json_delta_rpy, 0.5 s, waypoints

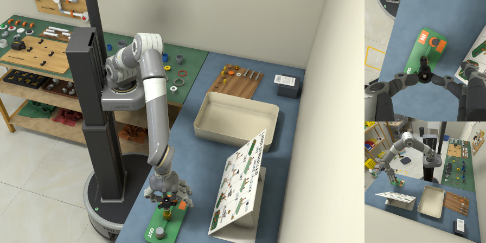R 275 -563 157, 4 0 -100, 100 5 4, 27, tips 0 -27 158, 30 94 177, 0 24 160, -30 97 176. Base. Camera 337 -1371 1413, 0 70 -71, 100 -1 0

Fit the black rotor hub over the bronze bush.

{"arm": {"position": {"x": 0.0, "y": 0.0, "z": -22.0}, "rotation": {"roll": 0.8, "pitch": 0.0, "yaw": 0.0}, "grip": 0.15, "thumb": {"thumb_x": 0.0, "thumb_y": 0.0, "thumb_z": -0.1}, "index": {"index_x": 0.0, "index_y": 0.5, "index_z": -0.5}, "middle": {"middle_x": 0.0, "middle_y": -0.4, "middle_z": 0.0}, "ring": {"ring_x": 0.0, "ring_y": 0.4, "ring_z": -0.2}}}
